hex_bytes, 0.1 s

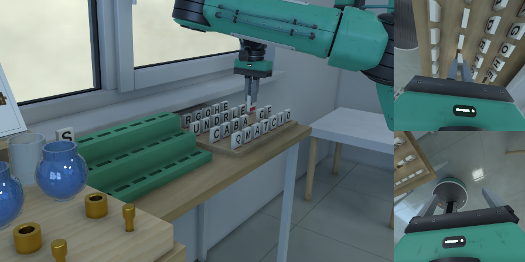R 500 104 1351, 0 100 0, 78 0 63, 110. L 176 294 1206, 0 100 1, -79 0 61, 11. Base. Camera 369, 1 32 95, 100 -2 0

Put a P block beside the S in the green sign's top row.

8008008008008008000008D4836773800800800FFF800800800
